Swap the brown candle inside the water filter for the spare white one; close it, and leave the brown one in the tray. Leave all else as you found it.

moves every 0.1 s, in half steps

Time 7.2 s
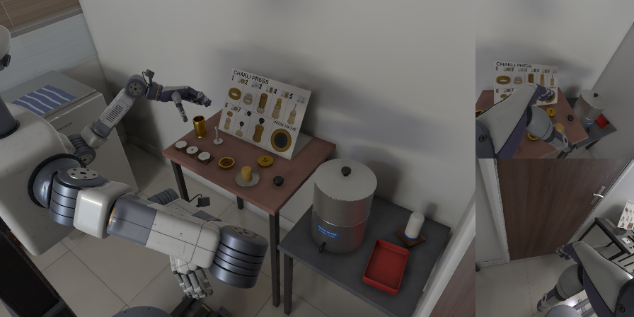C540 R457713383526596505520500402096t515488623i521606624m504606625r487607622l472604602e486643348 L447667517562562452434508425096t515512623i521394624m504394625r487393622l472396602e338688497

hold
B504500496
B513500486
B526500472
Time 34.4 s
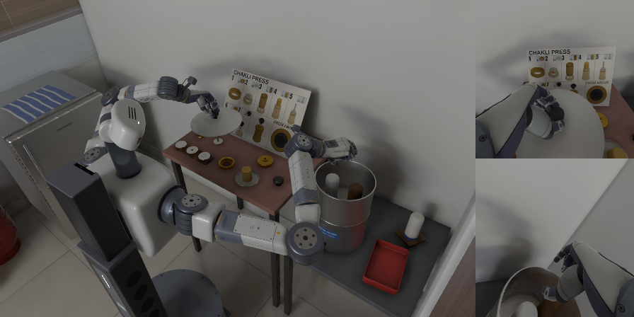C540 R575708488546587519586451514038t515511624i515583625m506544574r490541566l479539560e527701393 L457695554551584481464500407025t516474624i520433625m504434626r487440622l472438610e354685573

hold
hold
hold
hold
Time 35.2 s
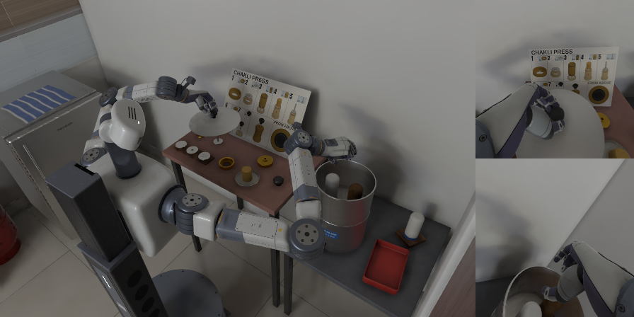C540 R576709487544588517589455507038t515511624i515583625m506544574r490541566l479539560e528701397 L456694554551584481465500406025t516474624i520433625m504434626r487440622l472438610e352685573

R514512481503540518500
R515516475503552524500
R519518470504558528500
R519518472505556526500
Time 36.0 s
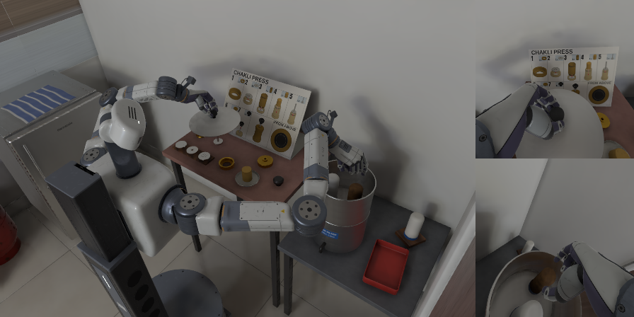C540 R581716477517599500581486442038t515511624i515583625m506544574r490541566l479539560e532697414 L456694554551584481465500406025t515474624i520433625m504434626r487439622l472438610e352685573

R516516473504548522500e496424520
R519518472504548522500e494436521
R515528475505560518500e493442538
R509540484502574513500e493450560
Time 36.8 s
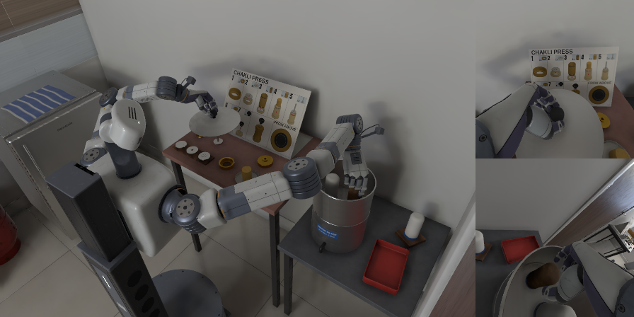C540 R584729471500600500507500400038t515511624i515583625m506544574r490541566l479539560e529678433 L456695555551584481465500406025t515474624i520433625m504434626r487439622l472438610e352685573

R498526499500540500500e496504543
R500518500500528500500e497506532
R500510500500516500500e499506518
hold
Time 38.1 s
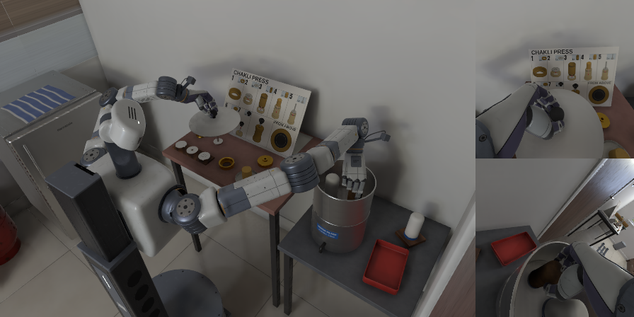C540 R585733471500600500488500401029t515518624i515579626m506544574r490541566l479539560e529679440 L456695555551584481465500406025t515474624i520433625m504434626r487439622l472438610e352685573

R500500500500490500500t501516497i502480496m500500498r500500498l500500498
R500500500500482500500t502526493i504470492m500500497r500500497l501500497
R500500500500474500500t502529492i504469491m500500497r500500497
R500500500500468500500t500530492i504468491m500500497r500500497l501501497
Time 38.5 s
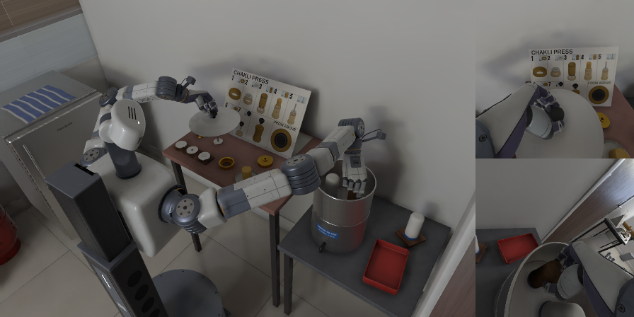C540 R584733471500600500499500400026t518520624i515576625m506544571r490541563l479539557e529678437 L456694554551584481465500406025t515474624i520433625m504434626r487439622l472438610e352685573

R500500500500462500500m500500497r500500497
R502500501500448500500m500500497r500500497l500500498e500482456
R500500500500440500500t497529491i506468490m500500497r500500497l500500498
R500500500500444500500
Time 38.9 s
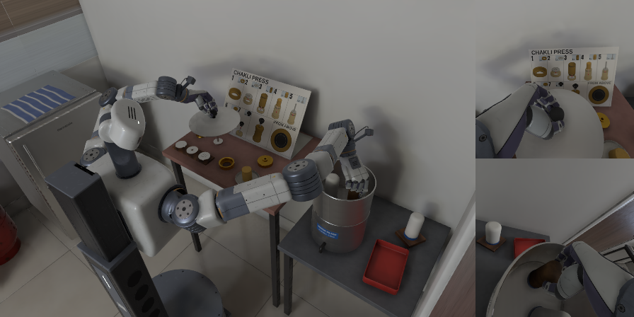C540 R584733471500600500538500407025t518520624i516576625m506544567r490540559l479540554e529675428 L456694554551584481465500406025t515474624i520433625m504434626r487439622l472438610e352685573

R502500501500454500500t497529491m500500497r500501497l500501498
R502500501500462500500e503510461
R500500500500464500500
R500500500500464500500t505530491m500501498r499501499l500501498
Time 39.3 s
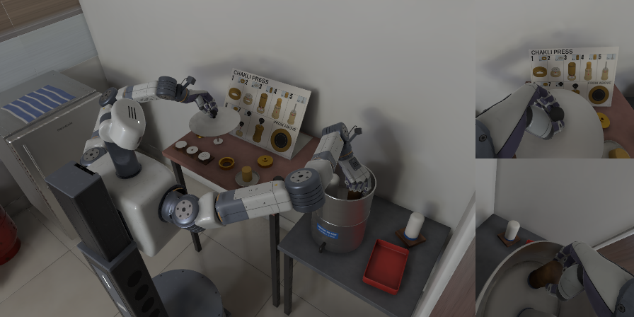C540 R585733471500600500562500422025t512520624i518575625m506544564r490541557l478541552e529676419 L456695555551584481465500406025t515474624i520433625m504434626r487439622l472438610e352685573

R500500500500458500500e500518456
R500500500502434501500t507530491i501469490r499501499
R500500500502406501500e494548407
R500500500500392500500
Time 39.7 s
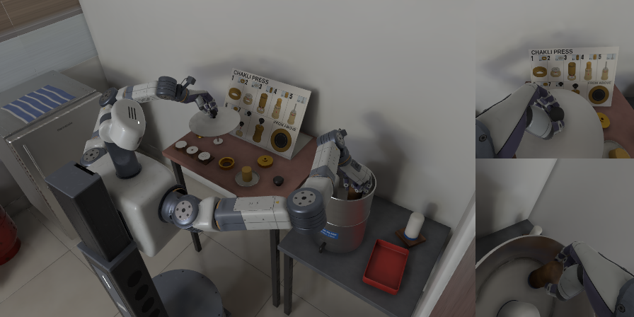C540 R584733471500600500594500465026t514519624i515575625m506545563r490542556l478542551e529682405 L456695554551584481465500406025t515474624i520433625m504434626r487439622l472438610e352685573

R500500500500388500500
R500500500500388500500
R500500500500390500500 Lt504474491m500511495r501500499
R500500500501396498500
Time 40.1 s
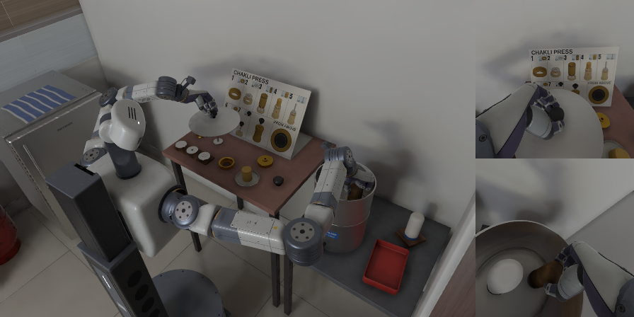C540 R584733471499600499590501543026t515519624i515575625m506545563r490542556l478542551e524691388 L456694554551584481465500406025t515474624i520434625m504434625r488440621l472438610e352685573

R500500500502404499500
R500500500500408500500
R502500501500410500500
R501500502500408500500e509482526
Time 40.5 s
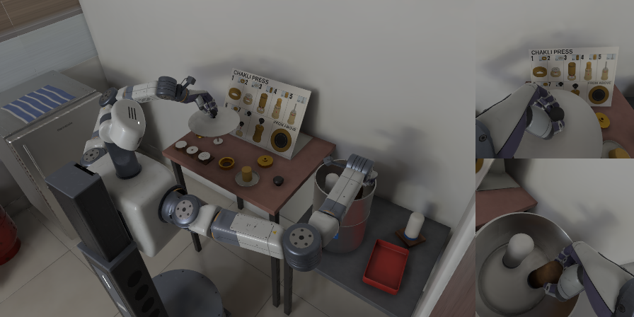C540 R584733471499600500545501589026t516519624i515575625m506545563r490542556l478542551e523694386 L456694554551584481465500406025t516474624i520434625m503435625r488440621l472438610e352685573

R499500502501406498500
R500500500501402498500
R499500502500396500500
R499500502499392502500
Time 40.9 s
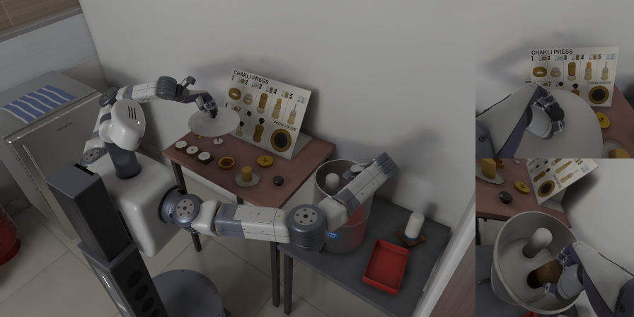C540 R585733471501600500476500597026t517519624i515575625m506545563r490542556l478542551e528689398 L456694554551584481465500406025t516474624i520434625m503435625r488440621l472438610e352685573

R499500502499402502500 Lt502474492m501509497r499500501
R499500502500418500500
R500500500498428499500
R498500501498444501500t499531491i504470491r500501500
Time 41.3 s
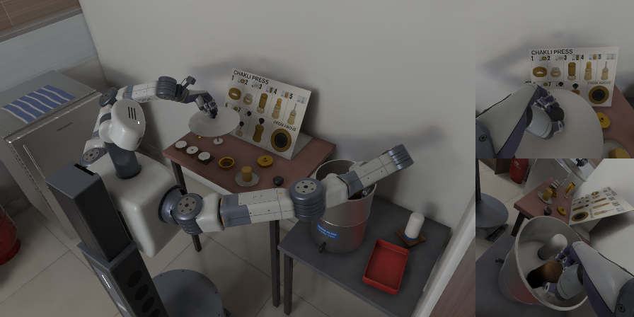C540 R585733471501600501427500568026t518519624i515575625m506545563r490542556l478542551e532689422 L456694554551584481465500406025t515474625i520434625m504434626r487440622l472438610e352685573

R498500501498472501500
hold
R498500499498498501500
hold
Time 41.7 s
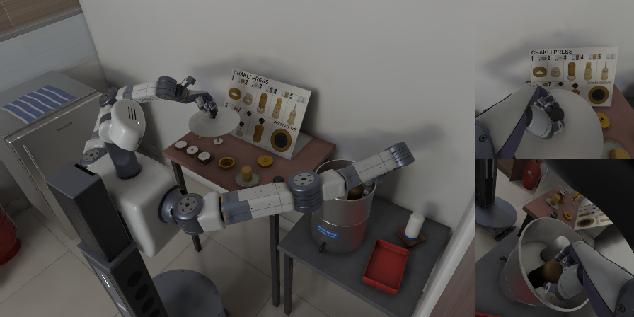C540 R585733471500600500422500563026t517519624i516575625m506545563r490543556l478542551e532689431 L456694554551584481465500406025t515474625i520434625m504434626r487440622l472438610e352685573

hold
hold
R498500501500502500500t500516497i501484497
R498500501500510500500t501500500i500499500
